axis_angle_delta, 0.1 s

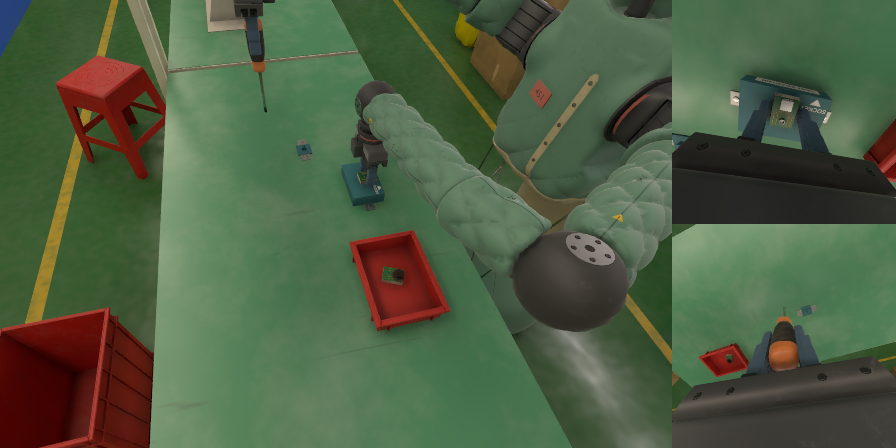R 817 -172 348, 1 -1 -100, -21 -98 0, 29. L 603 -49 43, 0 0 -100, 10 100 0, 40. Camera 918 559 718, -22 -57 -79, -94 33 2

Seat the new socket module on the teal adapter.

right position: 0.0 0.0 0.0; gripper: 0.0
left position: 0.2 0.0 1.1; rotation: 0.22 -0.73 0.64 0.1
